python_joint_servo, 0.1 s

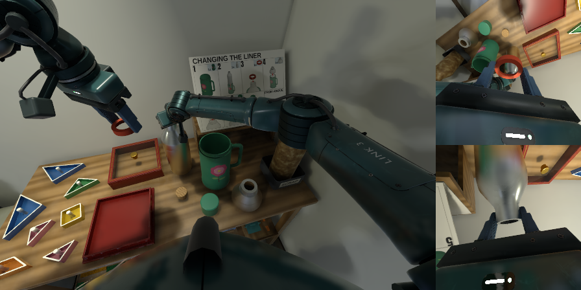R joints 84 -5 -98 56 60 -44 43, 637 146 286, 59 38 -71, -54 84 0, 47. L joints 102 54 -78 118 -83 94 -141, 420 185 450, 23 -11 -97, 45 89 0, 54. Torso joints 505. Base. Camera 111 -5 676, 71 -4 -71, -6 -100 0
right.servo_j([1.461, -0.085, -1.707, 0.978, 1.038, -0.761, 0.757])
right.gripper.move(0.047)
left.servo_j([1.778, 0.936, -1.360, 2.058, -1.445, 1.642, -2.458])
left.gripper.move(0.054)
torso.move(0.505)
base.move(0.000, 0.000, 0.000)

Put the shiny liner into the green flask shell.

right.servo_j([1.473, -0.080, -1.699, 0.990, 1.044, -0.773, 0.755])
right.gripper.move(0.030)
left.servo_j([1.779, 0.936, -1.360, 2.060, -1.444, 1.643, -2.457])
left.gripper.move(0.040)
